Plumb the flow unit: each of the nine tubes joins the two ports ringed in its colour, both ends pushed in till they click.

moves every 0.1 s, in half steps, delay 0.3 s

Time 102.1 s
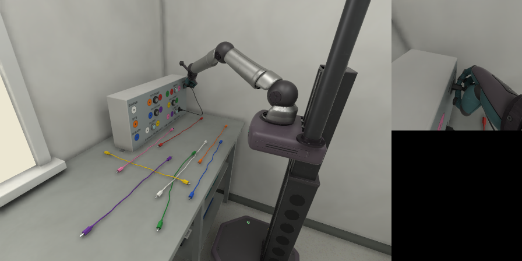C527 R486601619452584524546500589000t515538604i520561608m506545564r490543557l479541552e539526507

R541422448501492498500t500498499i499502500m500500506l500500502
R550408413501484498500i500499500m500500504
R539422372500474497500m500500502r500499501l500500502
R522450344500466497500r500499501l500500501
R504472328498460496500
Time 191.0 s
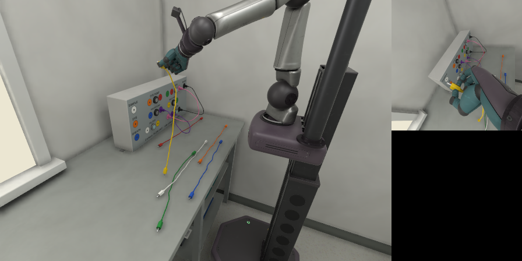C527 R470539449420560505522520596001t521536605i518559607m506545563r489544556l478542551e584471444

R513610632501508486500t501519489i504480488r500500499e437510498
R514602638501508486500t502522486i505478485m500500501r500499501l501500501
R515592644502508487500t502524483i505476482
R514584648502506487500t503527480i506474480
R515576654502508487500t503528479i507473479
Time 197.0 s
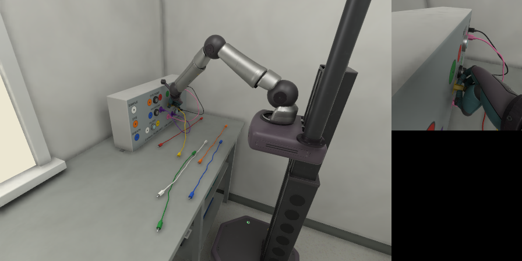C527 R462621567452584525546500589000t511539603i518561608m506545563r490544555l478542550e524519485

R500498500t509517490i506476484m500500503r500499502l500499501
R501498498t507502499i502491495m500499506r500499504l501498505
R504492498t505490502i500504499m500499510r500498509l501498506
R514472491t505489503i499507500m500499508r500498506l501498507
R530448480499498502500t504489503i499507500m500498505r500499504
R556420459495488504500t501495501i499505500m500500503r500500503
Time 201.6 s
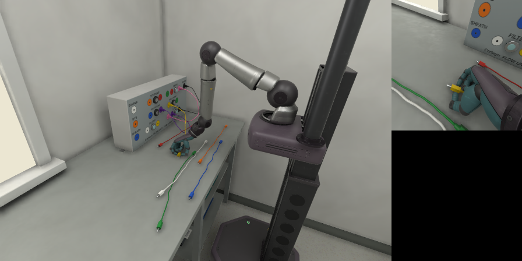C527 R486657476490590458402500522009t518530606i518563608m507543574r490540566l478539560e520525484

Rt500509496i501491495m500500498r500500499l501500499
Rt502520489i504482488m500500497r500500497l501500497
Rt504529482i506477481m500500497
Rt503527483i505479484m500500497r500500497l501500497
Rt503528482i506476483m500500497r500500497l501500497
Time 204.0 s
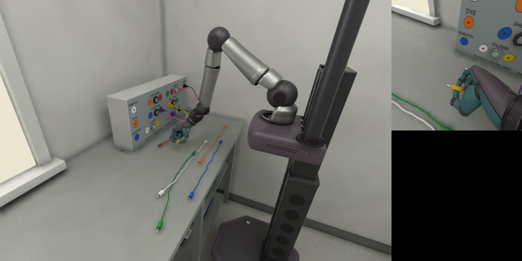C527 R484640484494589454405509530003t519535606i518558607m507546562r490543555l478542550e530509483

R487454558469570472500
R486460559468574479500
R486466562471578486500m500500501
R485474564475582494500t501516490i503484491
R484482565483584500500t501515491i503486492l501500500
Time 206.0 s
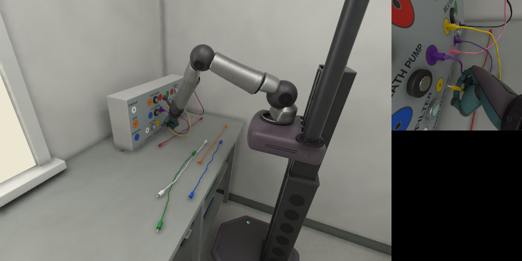C527 R456642531434575508543529585002t517535605i518558607m507545562r490543555l478542550e511528455

Rm500499501l500499501
Rr500500501
R502498501
R496496505
R491496508
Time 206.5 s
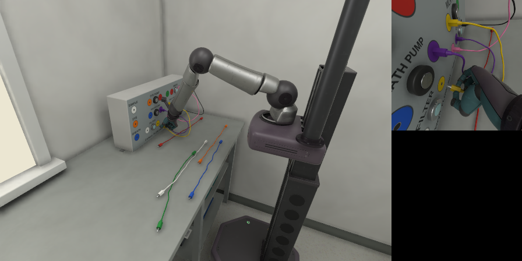C527 R455643531434575508543529585003t517534607i518558608m507545561r490544554l478543549e510530455

R487496510
R486496509
R488496509
R490498507
R492498504
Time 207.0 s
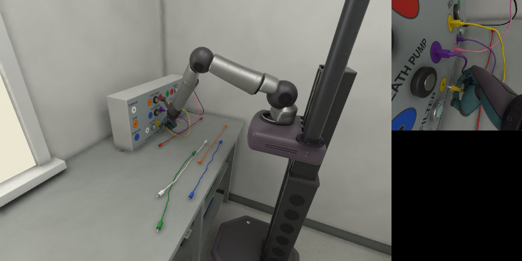C527 R454643532434575508543529585003t517534607i519557608m507545562r490544555l477542550e510529458

R493498502
R493494502
R493490502t503518489i504482489m500500501
R492484504t503521487i504480487
R489478504t504523485i505478485
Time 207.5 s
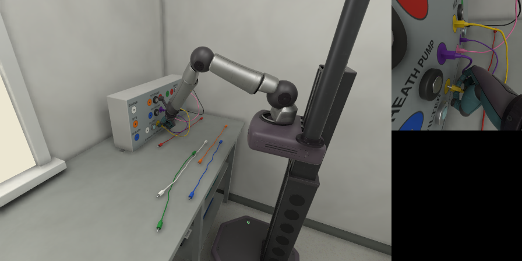C527 R452642534434575508543529585003t517534607i519557608m507545562r490544555l477542550e511529461

R486476505t505526483i506476482
R482474504t507528480i507473479
R476474505t507528479i507472477
R474476505
R471480506t509528479
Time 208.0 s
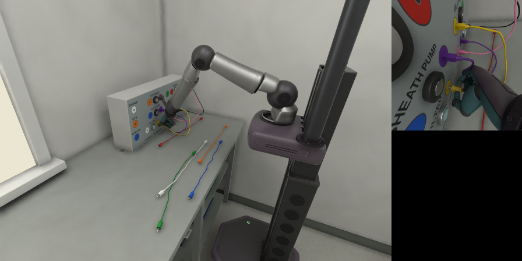C527 R451641534435575508544529585002t514535606i518558608m507545562r490544555l477542550e512527463

R465482506
R458486506e499510514
R453486502
R453486500
R455484496
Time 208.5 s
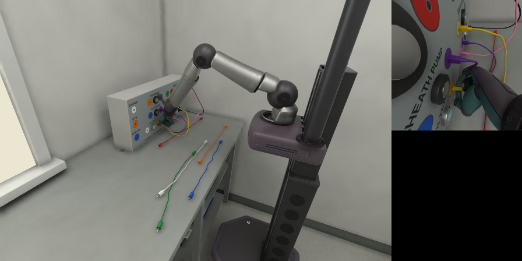C527 R450640535435576508545529585000t511537605i518560609m507545562r490544555l477542550e513527466

R458482496
R462482497t513524482i508469475r500499500
R474490501
R486498505
R488500506
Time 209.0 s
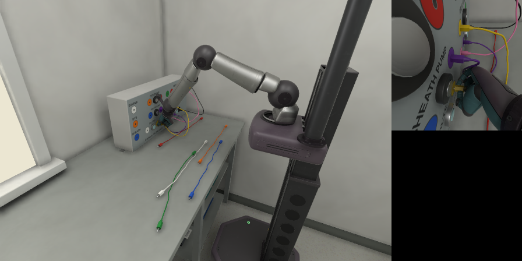C527 R448640535435576509546528584000t508539603i518560609m507545562r490544555l477542550e513528467

R486500505
hold
hold
R492498501t512524483i507471478
R501498498499498502500t511517490i505477485m500500502r500499502l501499502
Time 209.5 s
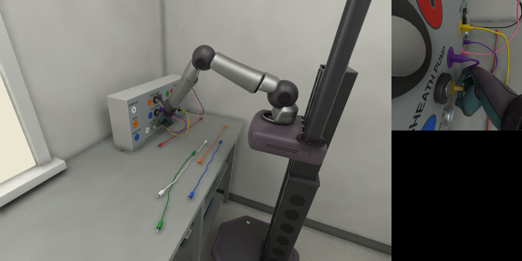C527 R448640535435575509544529585000t509539604i518560609m507545562r490543555l477542550e512528465

R512500494t508502500i502493495m500499507r500499504l501499504
R523500490t506493503i500504499m500499508r500498509l501498506
R532500484t507492503i499506499r500498506
R539500482500498503500t506492502i498506499m499500504r500499504
R530500487t503496500m499500506r500500504l500500502
R518500493t500500499i500501500r500500503
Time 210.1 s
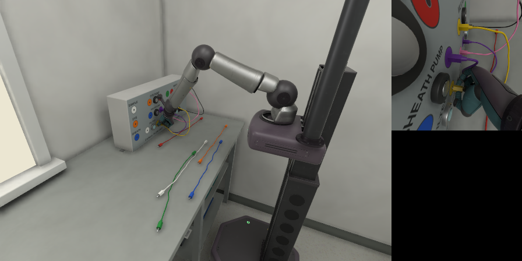C527 R450641535434575508544529585003t513535606i519560608m507544567r490542560l478540554e512527464

Ri500499500m500500502l501500502
hold
hold
Rl500500501
hold
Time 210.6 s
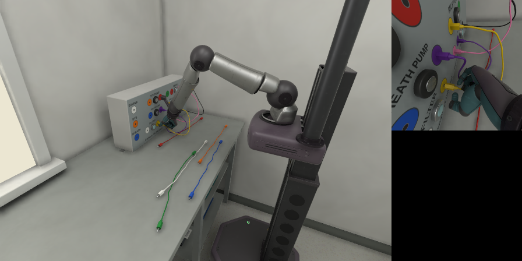C527 R455641532434574508543529586011t518529606i517566607m506544574r490540566l478540558e511528457

hold
hold
R503500500
hold
hold
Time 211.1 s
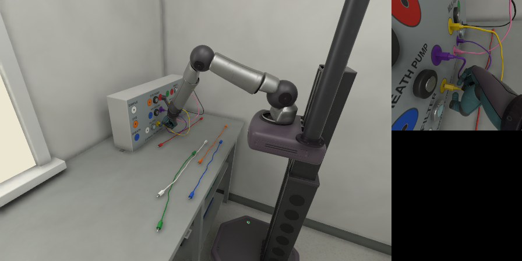C527 R455641532434574508543529586010t518530606i518565607m506544574r490540566l478539560e511528457

hold
R503498500
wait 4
R500500503t500504500i501496500
hold
R500502503t500504500i500495500
R500500503i500495500m500500501
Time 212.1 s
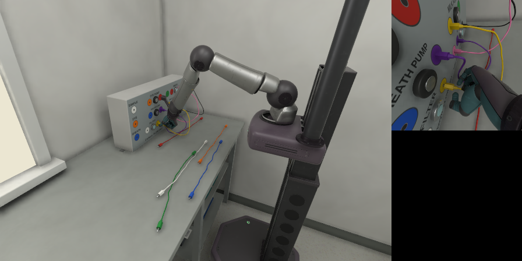C527 R455641532434574508543529586010t518530606i518565607m506544574r490540566l478539560e511528457

hold
hold
R502496501t500505497i501494497m500500499r500500499l500500499
R498494499t502515491i503485490m500500497r500500497l500500497
R494492501t503523485i505478484m500500497l501500497
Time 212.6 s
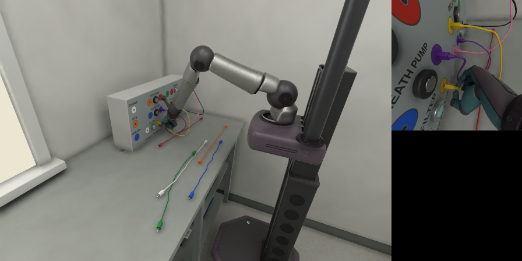C527 R454641532434574508543529586002t518534606i518559608m506543574r490540566l478539560e511528457

R490492503t503519488i504481487m500500497r500500497
R485492504t502515491i503484490m500500497r500500497l501501498
R479492504t503513493i503486492m500500497l501501498
R474492505t502510495i502488494m500500497r500500497l500500498
R471490506t502506497i502491496m500500497r500500497l500500498
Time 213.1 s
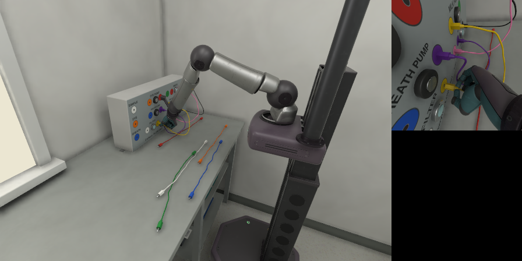C527 R454641532434575508543529585000t517538605i519556607m506544571r490540563l479539557e511527458

R469490504t502504498i501493497m500500497l500500498
Rt501502499i499494498m500500497r500501497l500501498
Rt501501500i500496500l500501498
R479490502t501502500m500501498
Rr500501499
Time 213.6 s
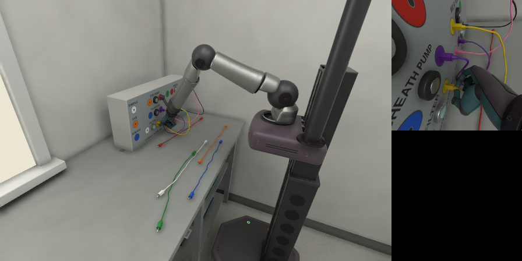C527 R453641533434575508544529585000t517538605i520556606m506544566r490540559l479540553e512527461

hold
Rt501501500m500500501r499501500
Rt501500500i500496500l500500501
R484494501t501499500i500497500m500500502r500500501
R496498499t501496501i500503501m500499505r500500502l500499501
R503500500t501491502i499508501r500499506l501498505
R504500498500498500500t501490502i499510501m500499508r500499505l500499504
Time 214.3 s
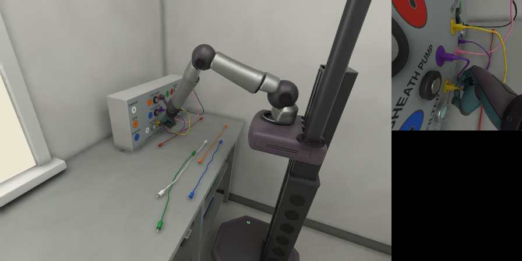C527 R453640533434575508544529585000t517538605i519556607m506544564r490542557l478541552e512527461

R514490498i498509501l500499503
R530472497t500497500i499506501m500500505r500500502l500500502
R552440494501496498500i500501500m500501504r500500502
R570408487501490498500m500501501r500500502l501500502
R577380480502480497500r500500502
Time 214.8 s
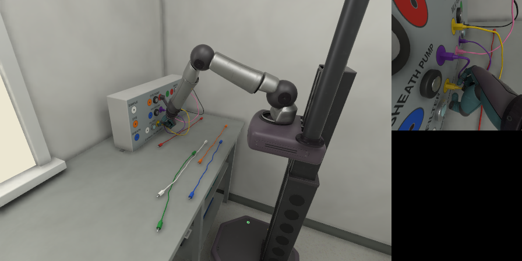C527 R453640533434574508543529586013t518528607i517567608m506543573r490541563l478539556e511527459

R573362472502470494500i500499500l501500501
R562356467504456491500r500499501l500500501
R553356462507446490500e632356534
R542378461511436488500e630382540
R528412463513428490500e597420530
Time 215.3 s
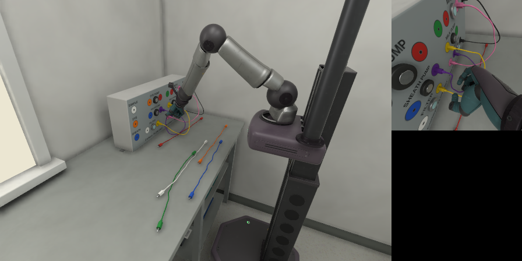C527 R467618528435576501533527591014t518527607i517567608m506544574r490541565l479539559e520509452

R512458467516422489500e544468515
R498502473514422491500
R487536478516422492500
R477560480516424495500
R473574482518424499500
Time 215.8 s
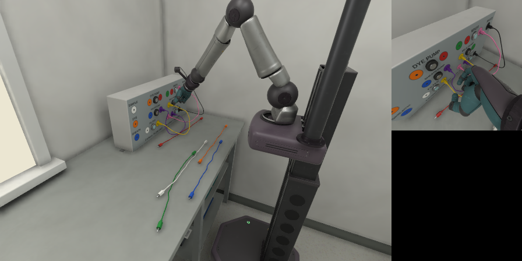C527 R474599520447582478487518598013t518527607i517567608m506544574r490540566l478539559e542487457

R470584483519424502500
R467600478519426502500
R461618468518430503500
R460632460515442504500
R460638453510456503500
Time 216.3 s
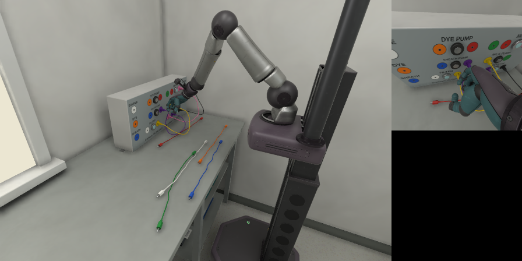C527 R469613515466587464437508578013t518527607i517567608m506544574r490540566l478539559e530498461

R469624454506474502500
R477600460503486502500
R486564472
R494532485
R499510494
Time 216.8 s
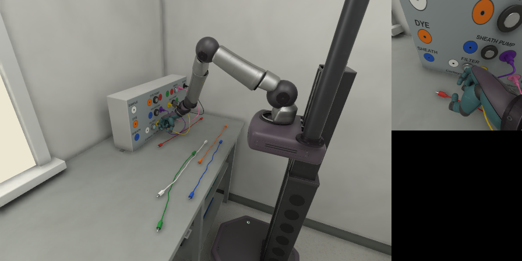C527 R461640507479590462414501551013t518527607i517567608m506544574r490540566l478539559e516520468

hold
hold
hold
R499516494
R497532488500502500500e487530490
R493548480
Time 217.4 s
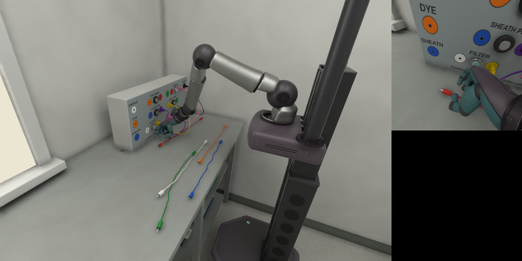C527 R460646504478590462413500550013t518527607i517567608m506544574r490540566l478539559e513527468

R492550477
R491546478
R493540482
R496526489
hold
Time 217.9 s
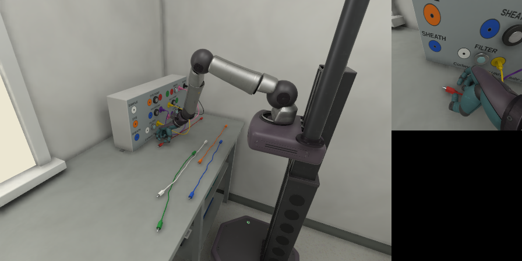C527 R458653501478590462414501551013t518527607i517567608m506544574r490540566l478539559e511533466

hold
hold
Rt499505501i500496501
hold
Ri500496501
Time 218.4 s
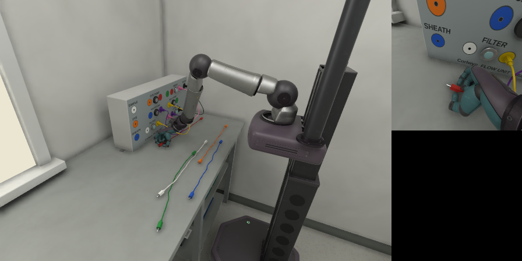C527 R457657499478590462414500551013t518527606i518566607m506544574r490540566l478539559e510537466

Ri500495500
Rt499502500
Rt499498500i500498500
Rt501509496i502491495m500500499r500500499l501500499
Rt502520489i504482488m500500497r500500497l501500497
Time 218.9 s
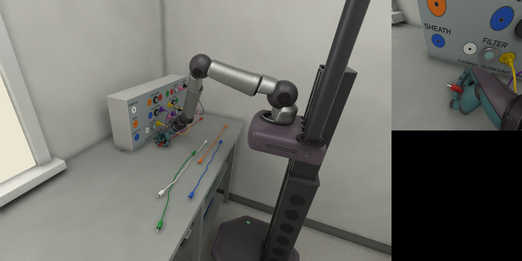C527 R457657499478590462414500551007t518531606i518562608m506544574r490540566l478539559e510537466

Rt503528483i505476482m500500497
Rt503526484i505478485m500500497r500500497
Rt503527484i505477485m500500497r500500497l501500498
Rt503526484i505476484m500500497l501500498
Rm500500497r500500497l500500498
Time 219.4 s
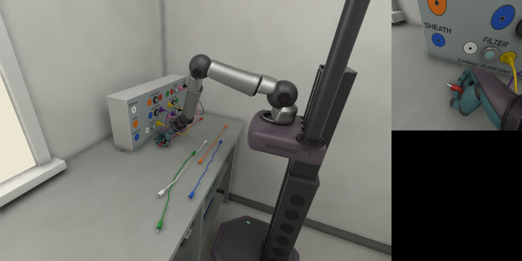C527 R457658499478590462414500551002t519534604i519558605m506544571r490540563l479539557e510537465

Rt503525483m500500497r500500497l500500498
hold
Rm500500497r500501498l500501498
hold
hold
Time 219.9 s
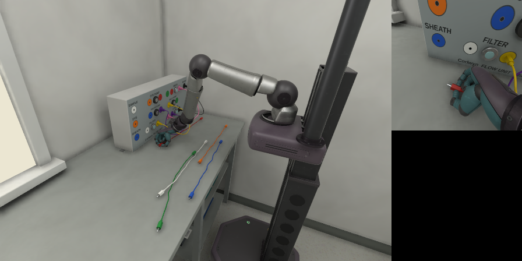C527 R457658499478590462414500551001t519535605i519559606m506544566r490540559l479539554e510537465

Ri506475482m500501498r500501499l500501499
hold
hold
Rt503525482r499501499l500501499
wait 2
Ri506475483r500502499
R503502500
R498490486496500502500
R490470470491500506500
R477440440481502508500t503524483
R468410416474504511500t502520487i505478486m500500499r500500499
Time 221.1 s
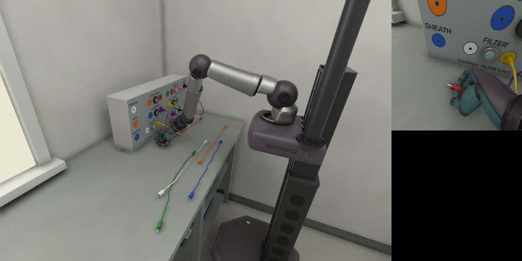C527 R457658499478590462414500551002t519535605i518559606m507545562r490543556l478542551e510537465

R466394395469512504500t501516490i504482489m500501498r500501498l500501499
R468386383468518499500t501513493i503486492
R471386376469526492500t501510494i503488494r500501499
R475386374470530487500t501511494m500500501r500500501l500499500
R478386373470534487500
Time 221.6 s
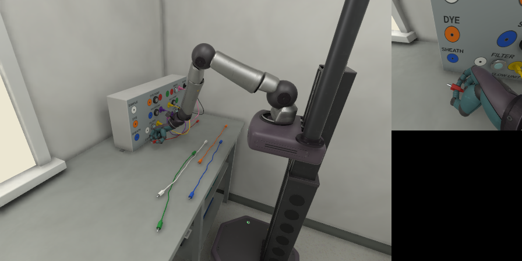C527 R451643484471582450416504554002t518535605i518559607m507546561r490544554l478543550e512526462

R480382377471536488500t502512493i497488493m500499502l501499501
R485374386472536491500t504514492i496487492
R493362400474536495500t505517489i498484490r500499500
R503350422477536498500t505520487i501481487
R512340444478536499500t505521486
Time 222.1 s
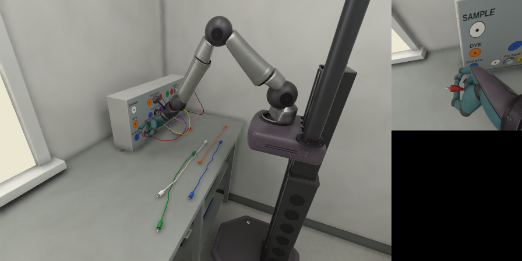C527 R445618457464572441432523569002t516535606i523558607m506545562r490544555l478542550e524503450

R521334468482534501500t503517490i503484491m500500499r499501499
R529332492485532504500e627428550
R537332508488530506500t502520487i504481488e630440543
R541334516489528504500t503523485i505479486m500500501r500499500e630450527
R543334520491526506500t504525482i506477483e627460508
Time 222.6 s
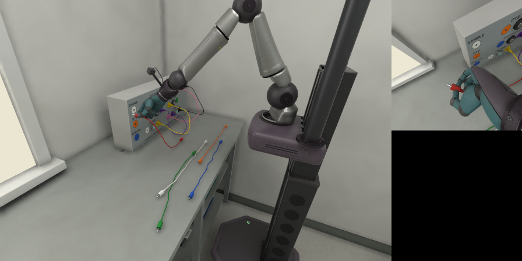C527 R445586443449563441452536580002t519535606i518558607m507545562r490544555l478542550e546484449

R542334524494526505500t504526481i506476482
R545340534495528506500
R550352550496532505500
R552404581500534503500
R552466611503534500500
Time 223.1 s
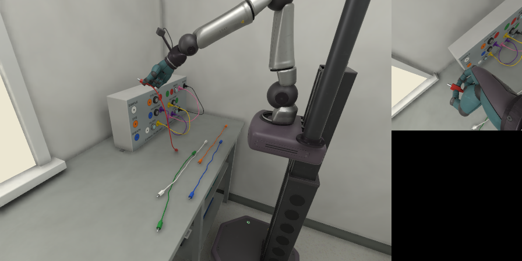C527 R453550447435557450468540586002t519535605i518558607m506545563r490543555l478542550e574473454

R546538629506530495500
R537584630506526492500
R531610626507520490500t503524483
R529616624508520489500t502521487i505479486m500500499r500501499
R530610627510518487500t501517490i504482489l500501499
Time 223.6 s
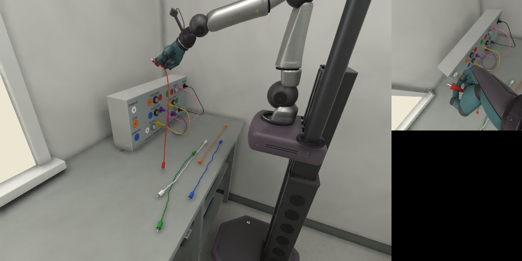C527 R462539467425558467489539592002t520536605i518558607m506545563r490543555l478542550e589471448

R530600633511520486500t501519488i504481487
R533586642512520487500t502522486i505478485l500500501
R534572651514522485500t503524483i506476483r500500501
R537558658514522485500t504525482i506475481m500500501
R537548660515522484500t503525482e439524542
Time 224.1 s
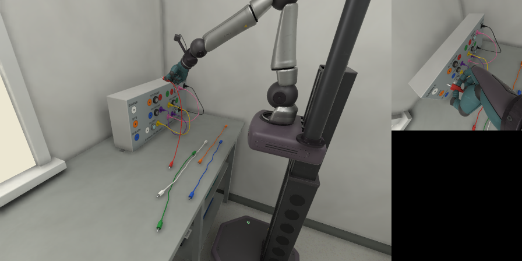C527 R468562494427566481505533594002t519535605i519558607m507545562r490544555l478543550e578472455

R536542662518524483500
R537540660519524482500
R537540660518524479500
R536540662518524479500
R528548656518524479500
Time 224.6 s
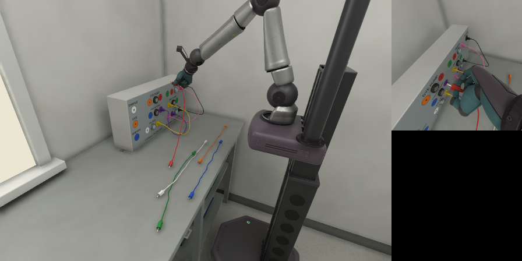C527 R475575528434575499523521595002t519535605i518558607m506545563r490544556l478542551e565477464

R515560646517522480500
R494576621514518485500
R475590594510512490500e412590554
R464588561506508495500e420586540
R461578536e437574528
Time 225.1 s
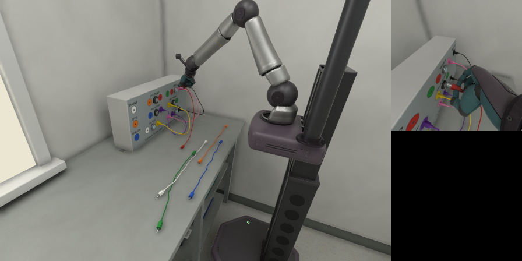C527 R481586562447583519541505591002t519535605i518558607m506545563r490544556l478542551e552487477

R471550516e460550517
Rt503524483i506476482
Rt502521486i505479485m500500499r500500499l501500499
R501500498t501517490i504482489m500501498r500501498l500501498
Rt501513493i503486492
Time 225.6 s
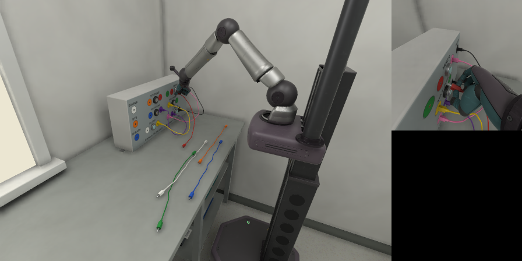C527 R475602574452584524545500589002t519535605i518558607m506545563r490544556l478542551e537503486

Rt501510494i503488493r500500499
R500498500t501511494m500500501l501499501
R493498500
R488498503m500499501r500500501
R484498505
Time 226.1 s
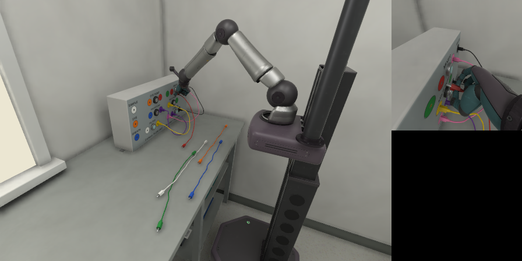C527 R474603574451584524545500589003t519534606i523558607m506546561r490544554l477543549e536504486

R485498506
R486498505t505512493i494489493
R489498504
R492500501
R493498502t505513493i502488494
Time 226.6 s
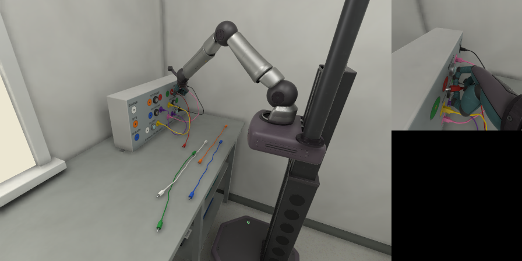C527 R471602575451584524545500589001t516535606i527556606m507545562r490544555l478542550e536505487

R494496501t502512494i502489495
R492490501t502515492i502486492
R488484499t502518489i501482488
R489482502t504521487i504481487
R487482500t504523485i505479485
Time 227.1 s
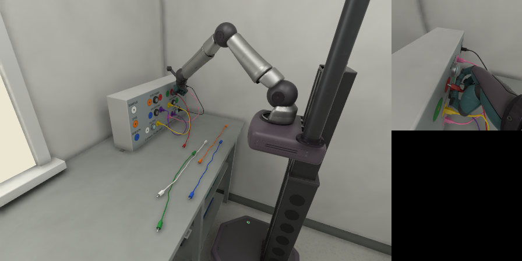C527 R470603575452584524545500589003t520534606i520558607m507545562r490544555l478542550e535507488

R482482501t505525483i506477483
R478484499t505526481i506476482
R473484500
R469486502
R462490504t503525482i506475481
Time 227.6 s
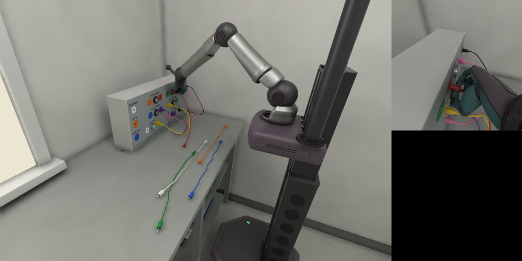C527 R469601575452584524546500589002t519535605i518558607m507545562r490544555l478542550e536506489

R456494502
R455498496t505527481i507472479
R459498492
R460496490
R462494491
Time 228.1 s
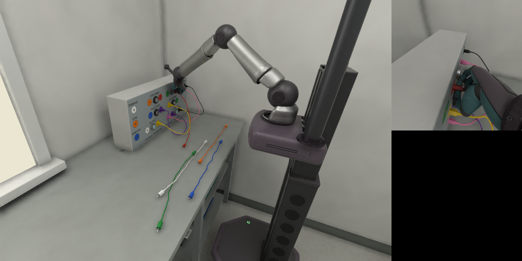C527 R467601577453584525547500588001t514537604i518560608m507545562r490544555l478542550e535508490

R468496493
R483498502
R494500508
R494500508
hold
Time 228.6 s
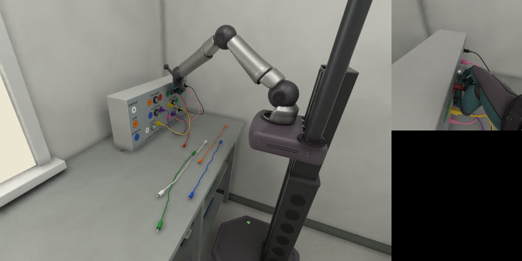C527 R466601576452584525547500588000t513540603i518562608m506545562r490544555l478542550e535509490

hold
R494500501t508523483i507471479m500500501
R498500499t507518488i506474483m500500502r500499501l500499501
R500500497t504505498i502488493m500500504r500499504l501499503
R502496497t503492503i500502499m500497508r500496507l500499505
R513476490t502489504i499506500m500499506r500498506l501498507
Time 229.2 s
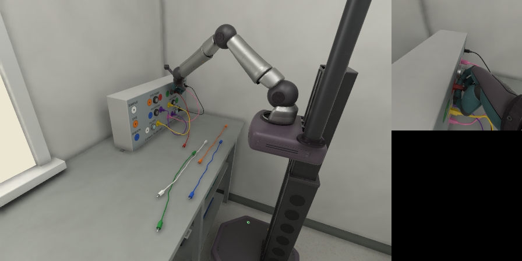C527 R467601576452584525546500589000t514539604i518562608m507545562r490544555l478542550e535508490

R527452480500496500500t503489504i499507500m500500505r500499505e527454478
R556420459500486500500t501494501i499505500m500501507r500500504l501499504e556418459
R578404439500470497500t501499499i500502500m500500505
R588418419500450497500t500501499i500499500r500500502
R585446406499434494500
